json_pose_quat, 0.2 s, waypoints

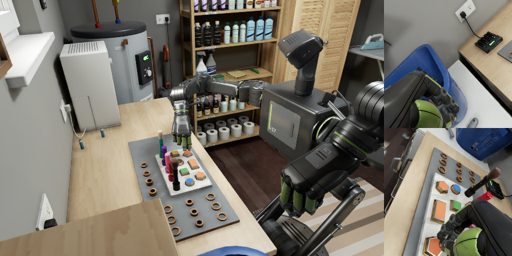R 450 -182 70, 0 0 -100, 37 93 0, 0, tips 15 43 124, 25 52 125, 6 51 125, -10 42 60, -21 41 54. L 478 420 304, 0 1 -100, -98 19 0, 0, tips 15 -41 123, 24 -50 125, 6 -51 125, -10 -41 61, -22 -40 55. Camera 786 659 674, -34 -80 -49, -91 41 -3
{"right": {"position": [0.450, -0.182, 0.070], "rotation": [0.001, -0.189, -0.982, 0.000], "gripper": 0.000, "thumb": [0.015, 0.043, 0.124], "index": [0.025, 0.052, 0.125], "middle": [0.006, 0.051, 0.125], "ring": [-0.010, 0.042, 0.060], "little": [-0.021, 0.041, 0.054]}, "left": {"position": [0.478, 0.420, 0.304], "rotation": [0.005, -0.636, 0.772, 0.003], "gripper": 0.000, "thumb": [0.015, -0.041, 0.123], "index": [0.024, -0.050, 0.125], "middle": [0.006, -0.051, 0.125], "ring": [-0.010, -0.041, 0.061], "little": [-0.022, -0.040, 0.055]}}

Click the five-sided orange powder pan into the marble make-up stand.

{"right": {"position": [0.433, -0.184, 0.106], "rotation": [0.000, -0.189, -0.982, 0.000], "gripper": 0.034, "thumb": [0.014, 0.018, 0.125], "index": [0.026, 0.073, 0.126], "middle": [0.006, 0.071, 0.126], "ring": [-0.010, 0.042, 0.063], "little": [-0.021, 0.040, 0.056]}, "left": {"position": [0.478, 0.420, 0.305], "gripper": 0.034, "thumb": [0.016, -0.018, 0.124], "index": [0.026, -0.075, 0.127], "middle": [0.006, -0.070, 0.126], "ring": [-0.010, -0.041, 0.063], "little": [-0.021, -0.039, 0.059]}}
